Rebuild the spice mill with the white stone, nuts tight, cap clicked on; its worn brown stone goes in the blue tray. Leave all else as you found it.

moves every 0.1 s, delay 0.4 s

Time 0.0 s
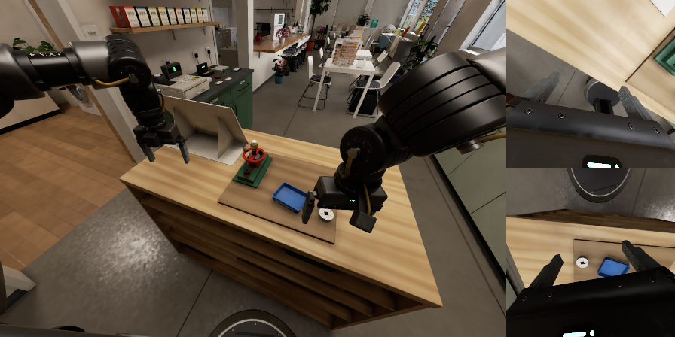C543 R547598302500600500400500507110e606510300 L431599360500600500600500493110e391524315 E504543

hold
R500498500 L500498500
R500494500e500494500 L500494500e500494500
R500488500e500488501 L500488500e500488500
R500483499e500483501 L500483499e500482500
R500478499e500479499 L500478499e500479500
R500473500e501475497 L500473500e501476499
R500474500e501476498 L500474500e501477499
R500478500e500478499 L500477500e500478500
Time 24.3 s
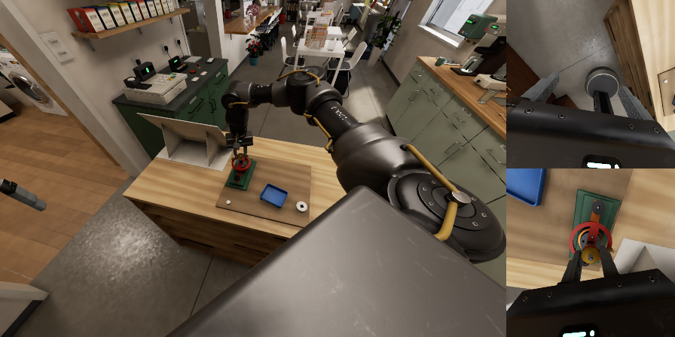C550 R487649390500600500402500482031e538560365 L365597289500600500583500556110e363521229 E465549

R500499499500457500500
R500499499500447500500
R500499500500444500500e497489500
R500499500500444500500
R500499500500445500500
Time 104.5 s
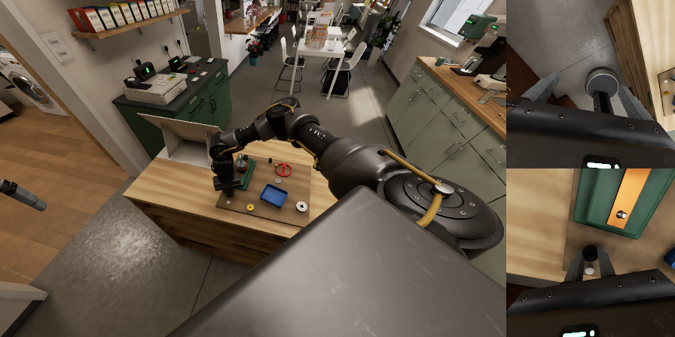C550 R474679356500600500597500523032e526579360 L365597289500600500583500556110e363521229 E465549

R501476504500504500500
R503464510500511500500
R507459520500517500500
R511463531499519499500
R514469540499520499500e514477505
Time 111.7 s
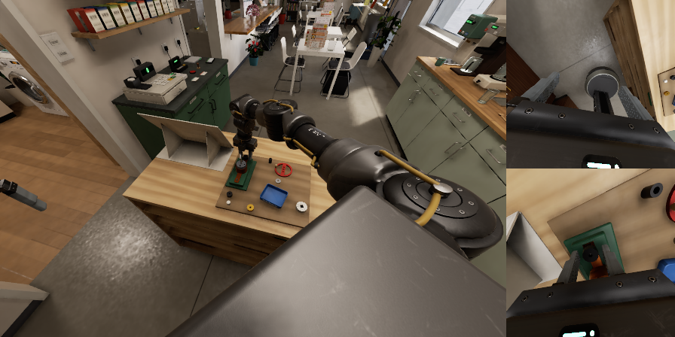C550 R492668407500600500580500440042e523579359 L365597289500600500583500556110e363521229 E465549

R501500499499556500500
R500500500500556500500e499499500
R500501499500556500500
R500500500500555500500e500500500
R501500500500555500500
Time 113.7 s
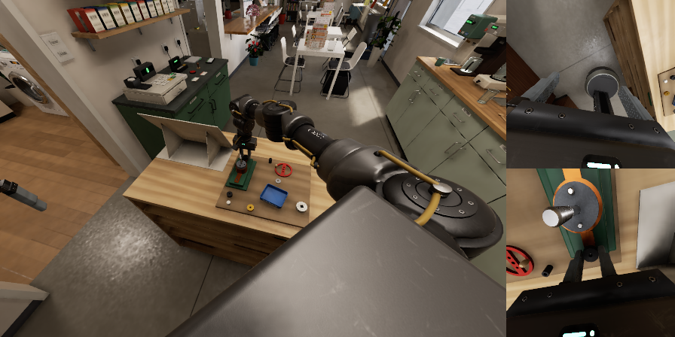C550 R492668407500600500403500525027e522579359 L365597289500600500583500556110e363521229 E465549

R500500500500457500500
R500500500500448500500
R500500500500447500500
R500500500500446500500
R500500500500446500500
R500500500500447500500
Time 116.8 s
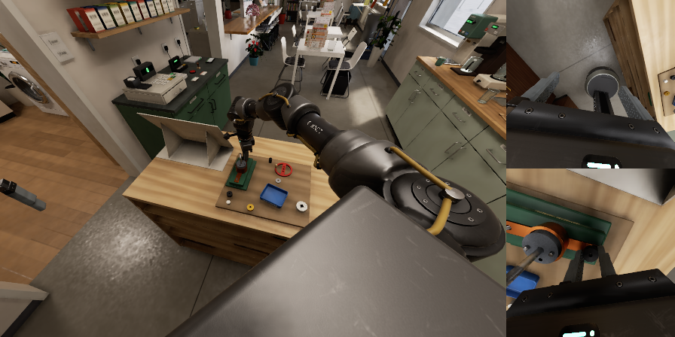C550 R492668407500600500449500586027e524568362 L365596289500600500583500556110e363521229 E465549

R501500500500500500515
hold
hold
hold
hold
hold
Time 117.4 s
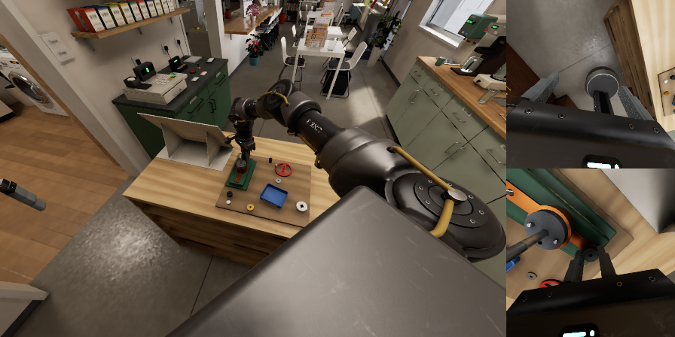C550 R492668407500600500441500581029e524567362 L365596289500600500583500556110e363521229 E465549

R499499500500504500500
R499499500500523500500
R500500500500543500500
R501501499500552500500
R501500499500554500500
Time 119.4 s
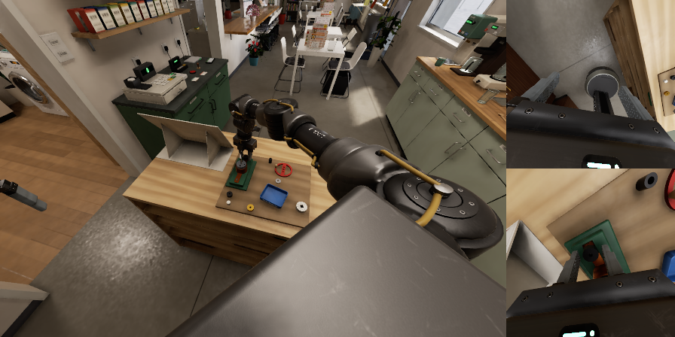C550 R492668407500600500573500432042e523578360 L366597289500600500583500556110e363521229 E465549

R500500499499555500500e500498499
R500499500500554500500
R500500500500554500500e500501500
R501500500500555500500
R500500500500555500500e499500500
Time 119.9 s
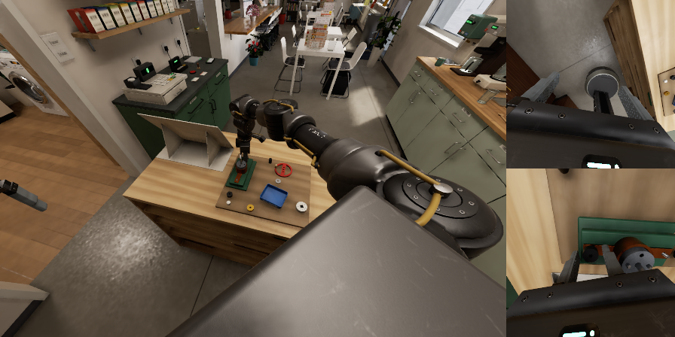C550 R492668407500600500472500404042e523578359 L365597289500600500583500556110e362521229 E465549

R500500499500554500500
R500500499500555500500e500500500
R501500500500554500500
R500499500500550500500
R500500499500532500500
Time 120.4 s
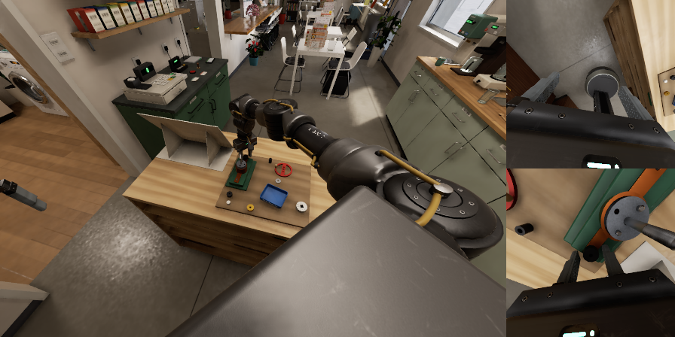C550 R491668407500600500407500464042e523579359 L365597289500600500583500556110e363521229 E465549

hold
R501500500500502500500
hold
R500500500500500500460
R500500500500499500460
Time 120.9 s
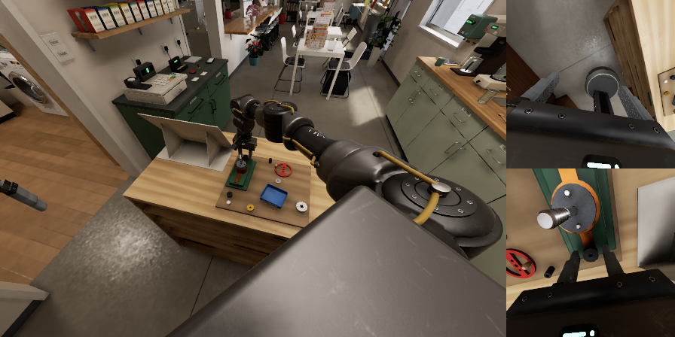C550 R492668407500600500405500531042e522580359 L365597289500600500583500556110e363521229 E465549

R500500500500499500460
R500500500500500500464
hold
hold
R500500500500496500500
R500500500500478500500
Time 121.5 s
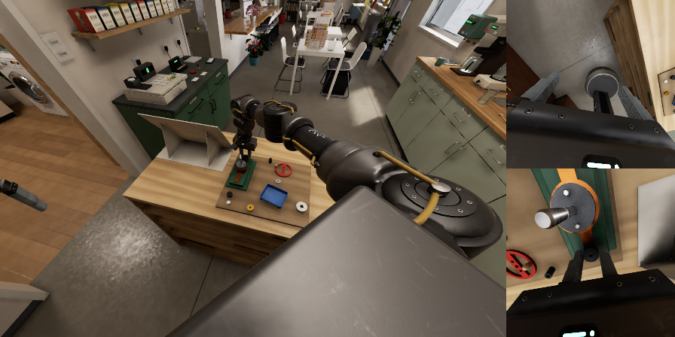C550 R492668407500600500405500531027e522580359 L365597289500600500583500556110e363521229 E465549

R500499500500458500500
R500499500500447500500
R500499500500446500500
R500499500500446500500
R500499500500446500500e505490504
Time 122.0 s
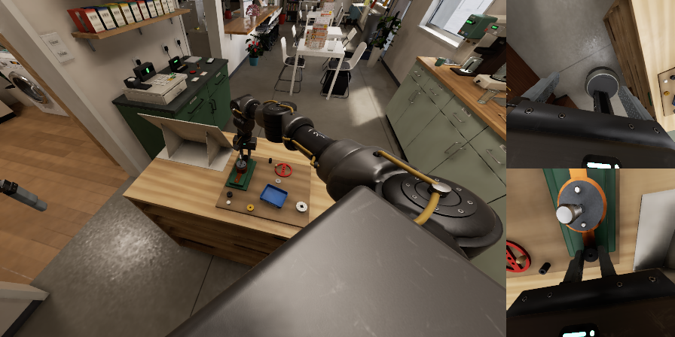C550 R492668407500600500400500490027e522579359 L365597289500600500583500556110e362521229 E465549

R500499500500446500500
R500499500500446500500
R500499500500447500500
R500499500500446500500
R500499500500445500500
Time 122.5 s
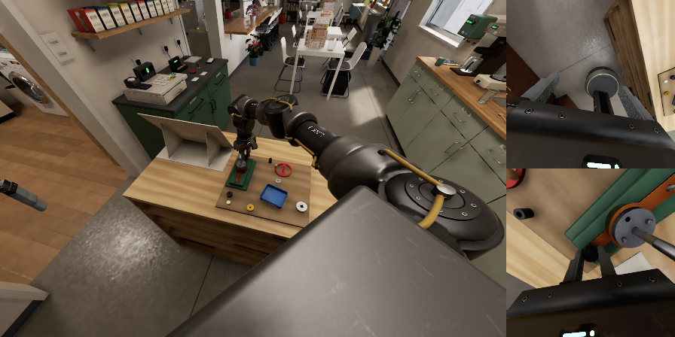C550 R492668407500600500447500416027e524575361 L365597289500600500583500556110e362521229 E465549

R500499500500446500500
R500499500500447500500e500495500
R500500500500446500500
R500499499500446500500e501499500
R500499499500446500500e501502500
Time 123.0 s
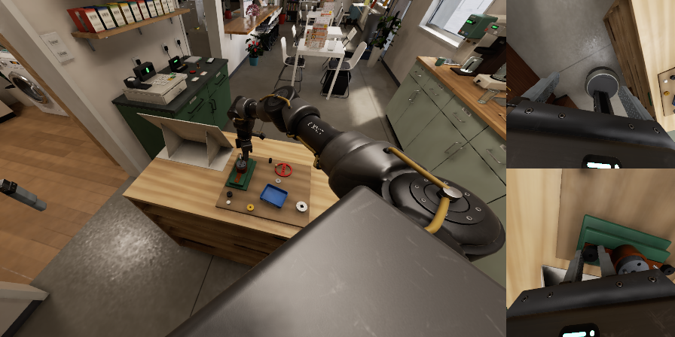C550 R492668407500600500542500409027e525570361 L365597289500600500583500556110e363521229 E465549

R500499499500446500500
R500499499500446500500e499500500
R500499499500446500500
R500499499500446500500e501501500
R501499499500446500500
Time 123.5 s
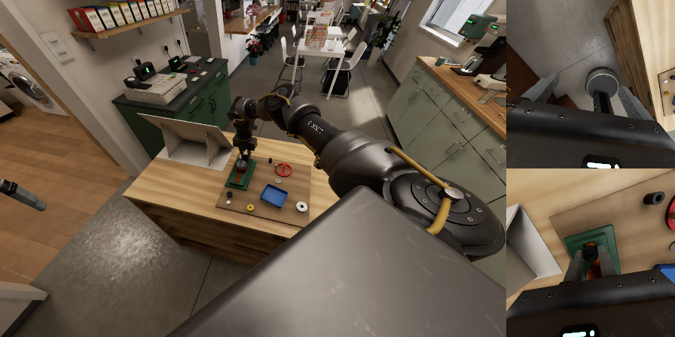C550 R492668407500600500599500486027e525570361 L365597289500600500583500556110e363521228 E465549

R501499499500446500500e502500500
R501499499500446500500
R501500500500446500500e500502499
R500500500500446500500e499503499
R500499500500446500500e501502499
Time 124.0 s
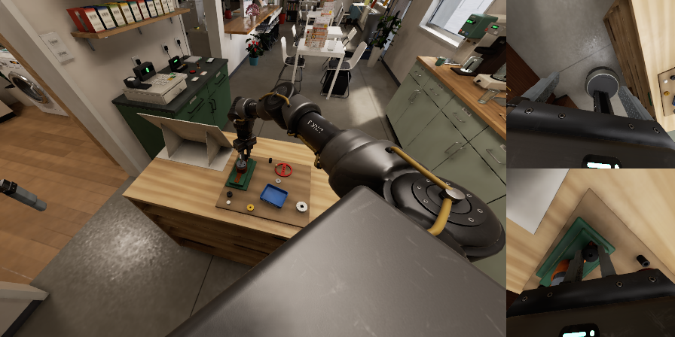C550 R492668407500600500565500576027e525569361 L365597289500600500583500556110e363521229 E465549

R500499500500446500500
R501499500500450500500
R501499500500468500500
R501500500500488500500
hold
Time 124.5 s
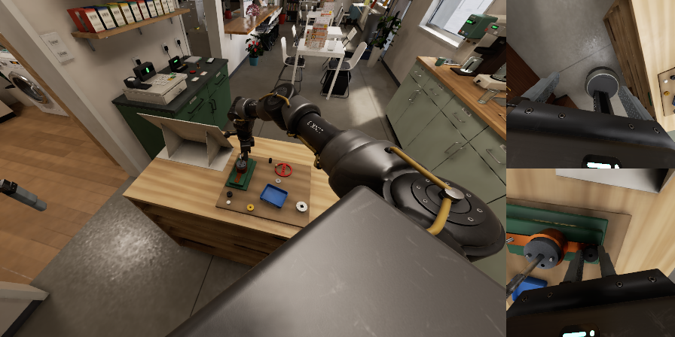C550 R492668407500600500462500592027e525569362 L365597289500600500583500556110e363521229 E465549

hold
R501500500500501500515
hold
hold
hold
R499499499500503500500
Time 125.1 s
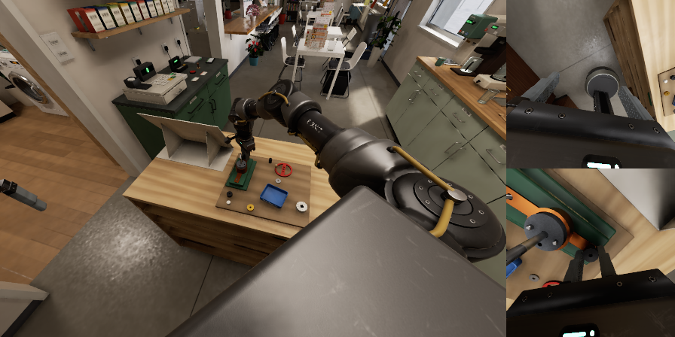C550 R492668407500600500445500583027e525568362 L365597289500600500583500556110e363521229 E465549

R499499499500522500500
R500500500500542500500
R500500501500552500500
R500500500500554500500
R500500499500555500500
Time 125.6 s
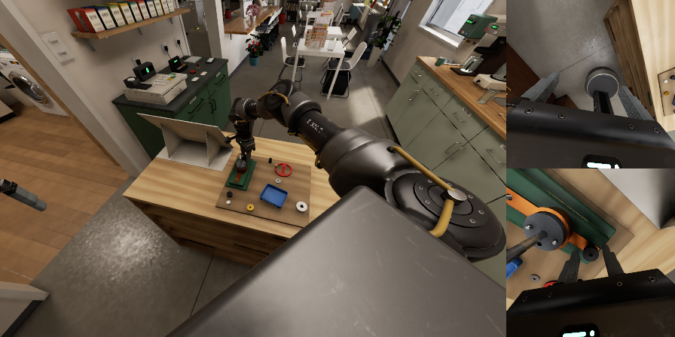C550 R492668407500600500457500590042e525568362 L365597289500600500583500556110e363521229 E465549

R500500499500554500500
R500500500500553500500
R500500500500553500500
R500500500500554500500
R500500500500554500500
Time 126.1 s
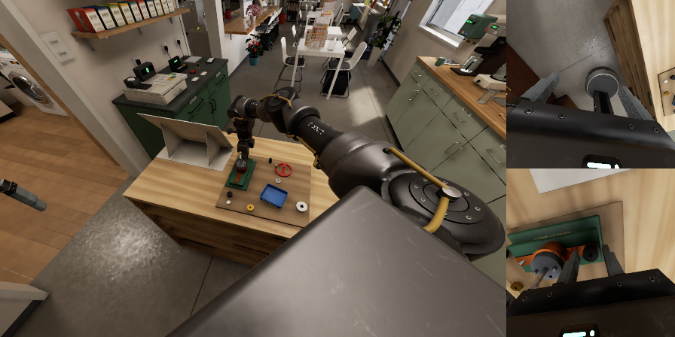C550 R492668407500600500543500590042e525574361 L365597289500600500583500556110e363521229 E465549

R500500500500554500500
R501500499500554500500e498503500
R501500499500553500500e499500501
R500500500500554500500e499499500
R500500500500553500500
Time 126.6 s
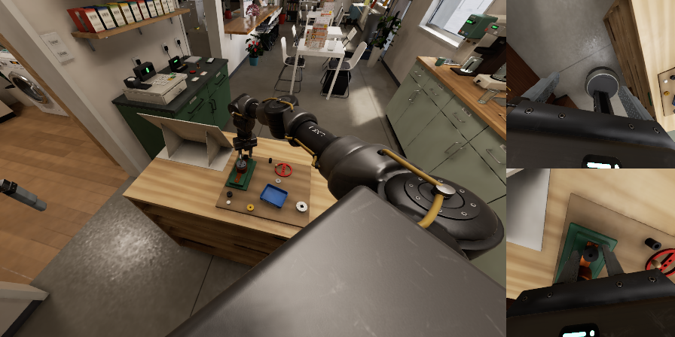C550 R492668407500600500599500512042e523578360 L365597289500600500583500556110e363521229 E465549

R500499500500553500500e500501501
R500500500500554500500e500499501
R500500500500555500500
R500499499500554500500e499500500
R500500499500554500500e500499501
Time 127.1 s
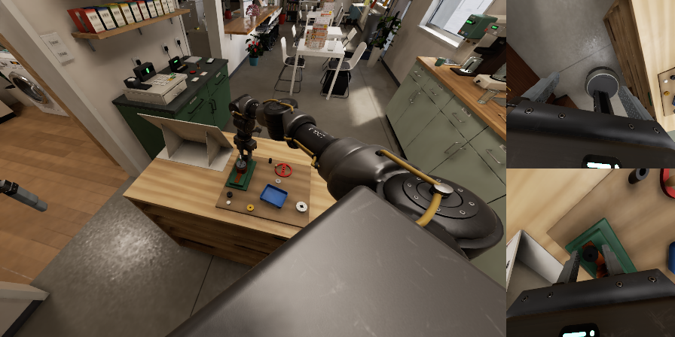C550 R492668407500600500564500424042e523579359 L365597289500600500583500556110e362521229 E465549

R500500500500554500500
R500500500500554500500e499500500
R500500500500554500500
R501499500500554500500e501499500
R501500499500554501500
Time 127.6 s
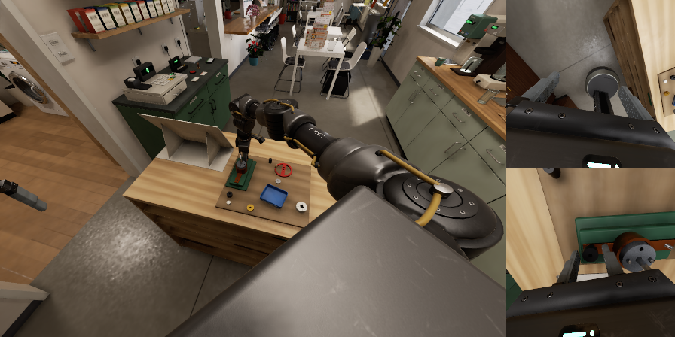C550 R492668407500600500461500408042e523579359 L365597289500600500583500556110e362521229 E465549

R500500500500555500500e501498499
R501500500499554500500
R499499500500550500500
R500500499500532500500
R500500499500511500500
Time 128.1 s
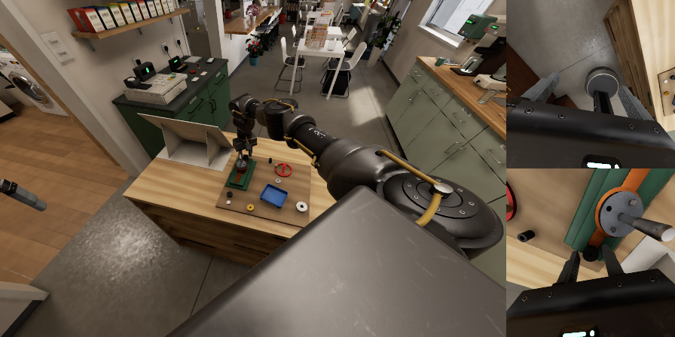C550 R492668407500600500403500474042e523578359 L365597289500600500583500556110e363521229 E465549

hold
hold
R500500500500500500460
R500500500500500500460
R500500500500500500460
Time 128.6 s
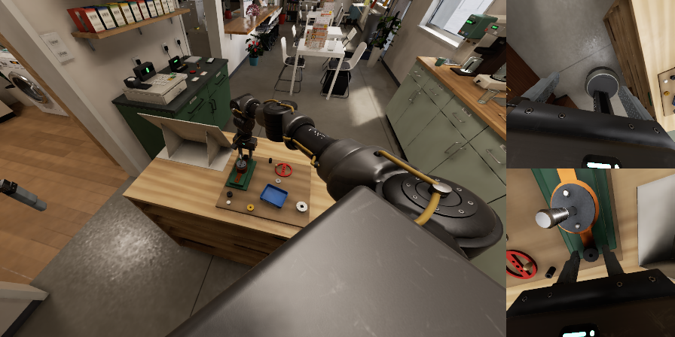C550 R492668407500600500405500532042e522579359 L365597289500600500583500556110e363521229 E465549

R500500500500500500470
hold
hold
R501500500500496500500
R500499500500477500500
